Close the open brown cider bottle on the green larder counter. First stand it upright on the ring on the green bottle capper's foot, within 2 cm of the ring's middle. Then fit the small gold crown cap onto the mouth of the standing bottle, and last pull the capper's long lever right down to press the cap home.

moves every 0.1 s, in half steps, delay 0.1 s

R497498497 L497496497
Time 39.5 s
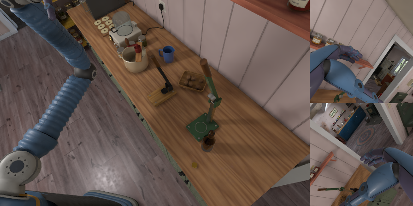C559 R472562165523517596590532472116t515473639i523611642m506611642r489611637e414657076 L444551356567514427426521436116t515527639i523389642m506389642r489389637e381668405

L499504496
L504516495502498501500
R496496499 L513530492505496504500
L521544488506496506500
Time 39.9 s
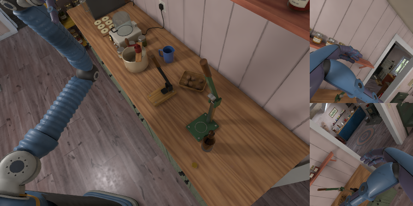C559 R473562165523518596590532472116t515473639i523611642m506611642r489611637e414657076 L446555356568516429427521435116t515527639i523389642m506389642r489389637e385672403

L526562485508494509500
L530576484508492509500
L535584482510492509500
L540588481512492510500
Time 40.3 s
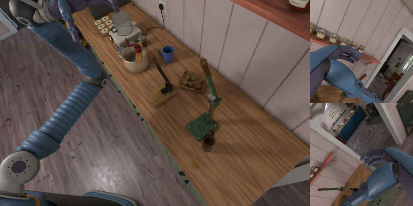C559 R472562165523518596590532472116t515473639i523611642m506611642r489611637e414657076 L452569354570522433429520432116t515527639i523389642m506389642r489388637e392680400

L540590481512490510500
L538592480511490512500
L538592479511490512500
L540590479511492512500
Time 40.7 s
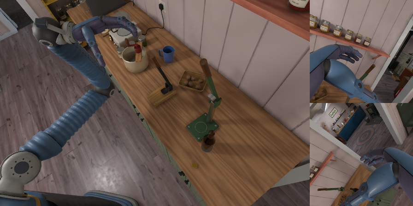C559 R472562165523518596590532472116t515473639i523611642m506611642r489611637e414657076 L463592350573534441433520429116t515527639i523389642m506389642r489388637e399699392

L540590481511492512500
L540592481511490512500
L540592479513490512500
L542592480513490512500
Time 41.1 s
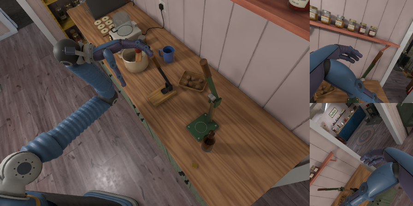C559 R472562165523518596590532472116t515473639i523611642m506611642r489611637e414657077 L471611347573543448436520426116t515527639i523389642m506389642r489388637e399709389

L540592481512490510500
L540592481512490510500
L541590482511490512500
L542592480511490512500e473542492
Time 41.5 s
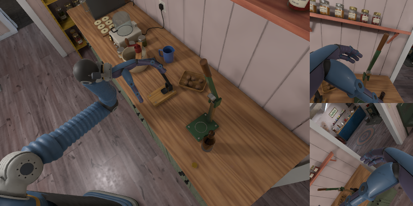C559 R472562165523518596590532472116t515473639i523611642m506611642r489611637e414657077 L481635344573554458440521423116t515527639i523389642m506389642r489388637e395724384

L540592479511492512500e471540493
L540592479511492512500e473536492
L541590482512490510500e475532492
L542592480512490510500e477528495
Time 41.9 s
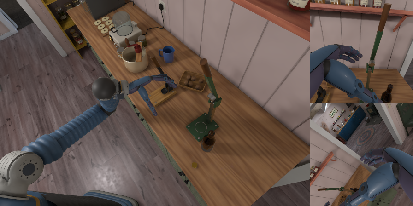C559 R472561165523518596590532472116t515473639i523611642m506611642r489611637e414657077 L490653341570562466443522421116t515527639i523389642m506389642r489388637e390730383

L542592480512490510500e481524494
L542592480509490511500e485520493
L541592482509490511500e490518493
L541592482512490510500e494516492
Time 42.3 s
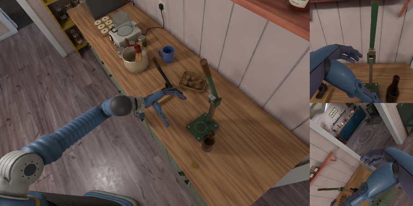C559 R472561165523518596590532472116t515473639i523611642m506611642r489611637e414657077 L500677337567571478447524418116t515527639i523389642m506389642r489388637e386735382

L542592480512492510500e499516491
L542590480510492509500e502516488
L540588481510492509500e507516483
L535580482510492509500e510516482
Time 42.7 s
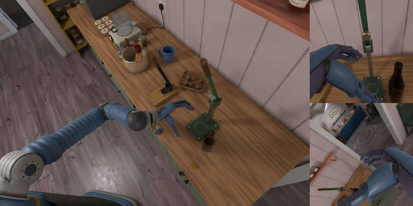C559 R472561165523518596590532472116t515473639i523611642m506611642r489611637e414657077 L510697334562577488451527417116t515527639i523389642m506389642r489388637e386739379

L532572485508492509500e514514481
L530564486506492508500e514514481
L523554486506494506500
L520544490505496504500
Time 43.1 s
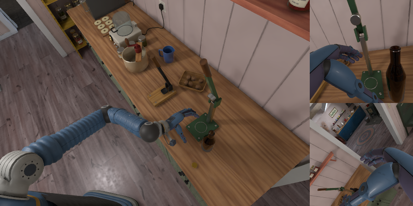C559 R473562165523518596590532472116t515473639i523611642m506611642r489611637e414657077 L516713332558581495454528416116t515527639i523389642m506389642r489388637e388742376

L515534492505496504500
L513528493
L506516494
L501504496502500501500
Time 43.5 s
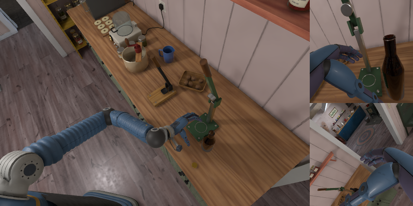C559 R473562165523518596590532472116t515473639i523611642m506611642r489611637e414657077 L519720331556583498454529416116t515527639i523389642m506389642r489388637e389744373

hold
hold
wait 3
L494492498
hold
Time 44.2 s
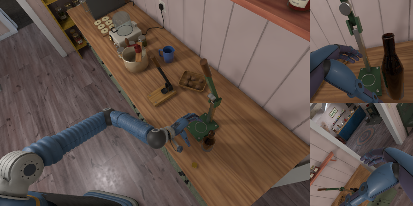C559 R472562165523518596590532472116t515473639i523611642m506611642r489611637e414657077 L519720331556583499454530416116t515527639i523389642m506389642r489388637e390744373

hold
hold
L509502492t500498501i500503500m500503500r500503500
L519510485t500495502i500506500m500506500r500506500e519506485
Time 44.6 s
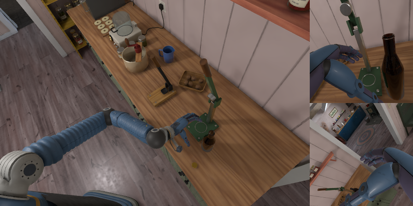C559 R472562165523518596590532472116t515473639i523611642m506611642r489611637e414657077 L519719331556583499454530416116t515527639i523389642m506389642r489389637e390744373

L533520477t500492502i500509500m500509500r500509500e527510475
R497498497 L542526473t500490502i500510500m500510500r500510500e531514468
L544526472498500499500t500490502i500511500m500511500r500511500e533516462
L542528473t500495501i500505500m500505500r500505500e530516463
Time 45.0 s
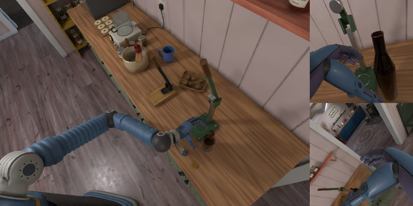C559 R472562165523518596590532472116t515473639i523611642m506611642r489611637e414657077 L526724327556583499454530416105t515518641i523399642m506398642r490398637e394745369

L537522476t500497499i500505500m500505500r500505500e527512469
L529518480t500499499i500503500m500503500r500503500
L522512484t500499500
L514508488t499499502
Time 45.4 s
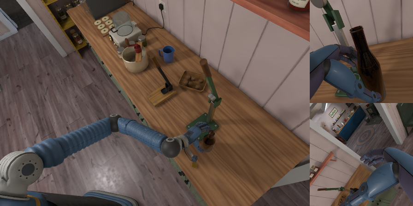C559 R472562165523518596590532472116t515473639i523611642m506611642r489611637e414657077 L535730322556583498454529416091t515512641i523407642m506406642r490406637e400748362

L509502492t499497502i500501500
Lt500493502i500504500m500502500
Lt500499500i500501500m500501500
Lt500498500
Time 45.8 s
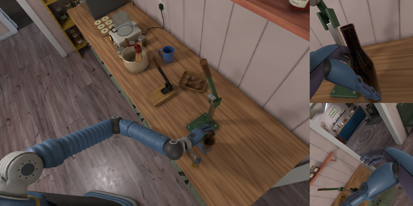C559 R472562165523518596590532472116t515473639i523611642m506611642r489611637e414657077 L537732320556583498454529416088t515511644i523408642m506407642r490406637e401749361

L496496499t500500497i500502500m500502500r500502500
Lt500496498i500505500m500505500r500505500
Lr500505500
Lt500496500i500505500m500505500r500505500
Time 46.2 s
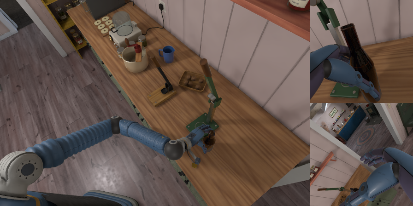C559 R472562165523518596590532472116t515473639i523611642m506611642r489611637e414657077 L537732320556583498454529416081t515508641i523412642m506411642r490410637e401749361

Lt500496501i500505500m500505500r500505500
Lt500496501i500505500m500505500r500505500
Lt500495501i500501500m500505500r500505500
Lt500496501i500499500m500499500r500505500
